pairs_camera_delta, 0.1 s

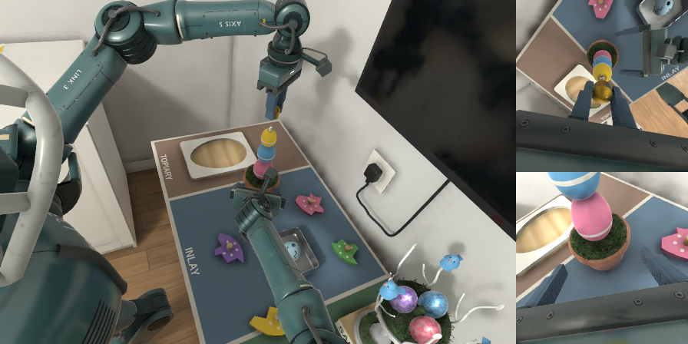R 3 52 796, 6 -20 98, 98 19 -2, 110. L 38 -144 673, -11 67 74, -54 59 -61, 26. Base. Camera 689, 11 -67 -73

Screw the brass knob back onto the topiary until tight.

R: position x=+0 y=+0 z=+32 | L: position x=-2 y=+11 z=+12 rotation rx=-0.5 ry=-0.2 rz=+0.1 grip=-26
